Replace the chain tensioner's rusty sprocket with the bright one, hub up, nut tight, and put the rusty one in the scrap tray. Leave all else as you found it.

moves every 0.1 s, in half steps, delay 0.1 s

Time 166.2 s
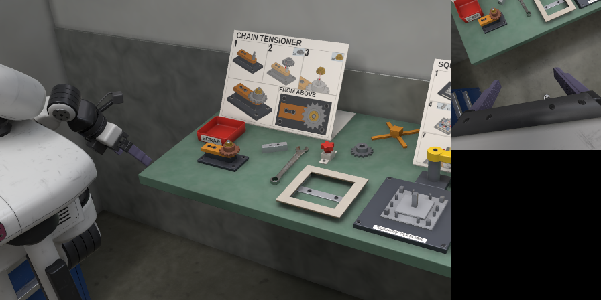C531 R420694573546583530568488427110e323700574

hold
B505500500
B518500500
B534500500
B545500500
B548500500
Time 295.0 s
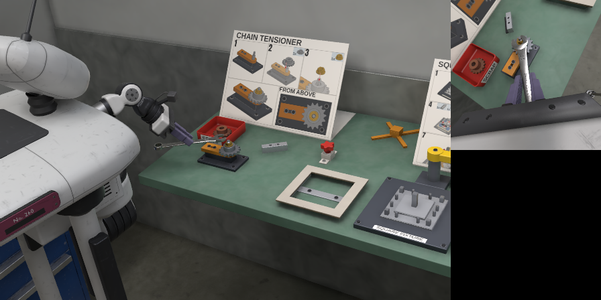C531 R448730649563577511518500402017e339702591

R621496488500460500500
R624498486499462498500
R624498484501462497500
R622500485502460499500
R624500484502460499500e624446557
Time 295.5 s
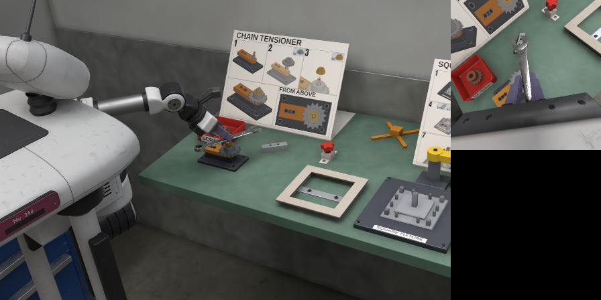C531 R480729646554577533552500415017e361681605

R622498485500460500500e635482561
R623498487500460500500e645496556
R618502487502460499500e651516549
R601528488502462499500e640530536
R578560491502466499500
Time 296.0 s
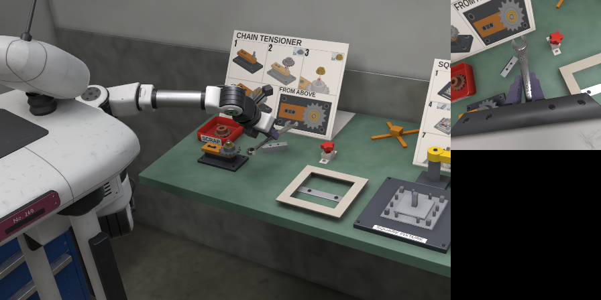C531 R511732642539577550579500439017e398681618

R543578497502474499500
R514582497500484500500
R500570500500492500500
R498554501
R500536500
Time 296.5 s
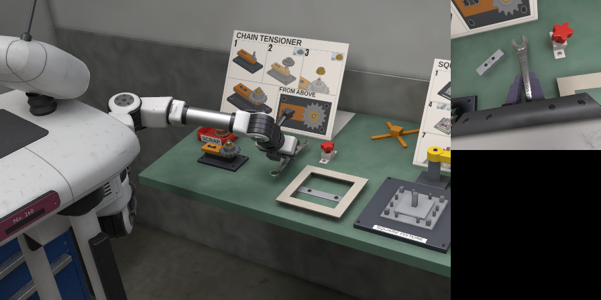C531 R517751642532577556587500451017e409690621

R501522497
R499510498
hold
R500500500
hold
R500502500500500500533
hold
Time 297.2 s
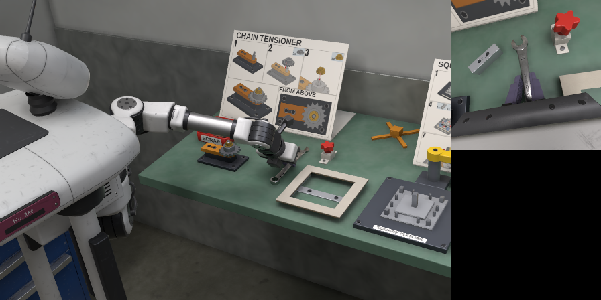C531 R517754642532577556587500451017e410692621

hold
hold
hold
hold
R501496502
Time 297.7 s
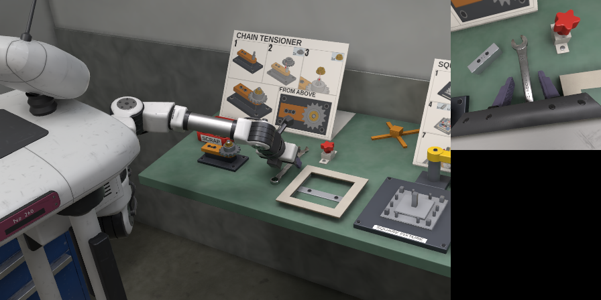C531 R517754642532577556587500451050e410692621

R501478502
R499454498
R496426493
R490406485
R478404468
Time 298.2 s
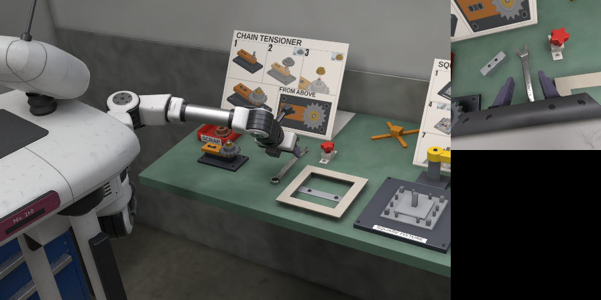C531 R516742641532577556587500451050e409687620

R472414456
R475436459e480472490
R481460469e487502500
R488482486e493512504
R496494495e499508503
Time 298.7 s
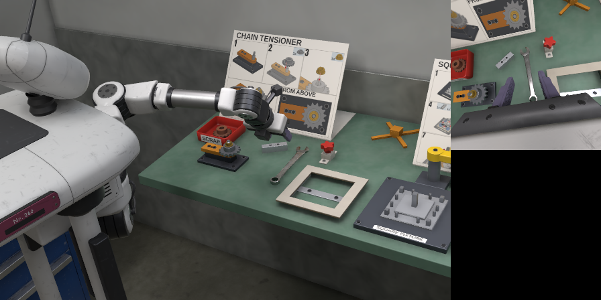C531 R510724631532577556587499451050e403679618

R500500500e503502501
hold
hold
hold
hold
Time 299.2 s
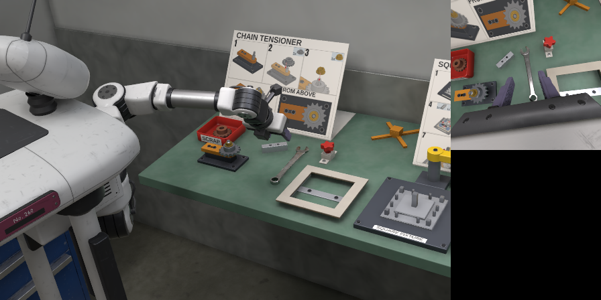C531 R510724631532577556587500451050e403679618

hold
hold
hold
hold
hold
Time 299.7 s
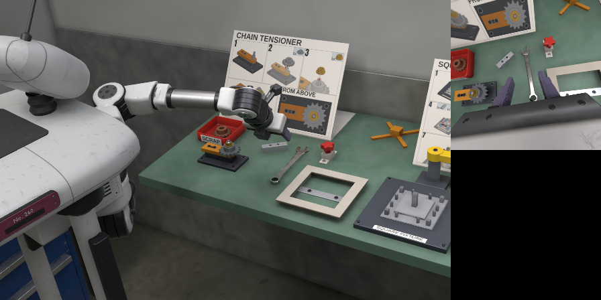C531 R510724631532577556587500451050e403679618

done
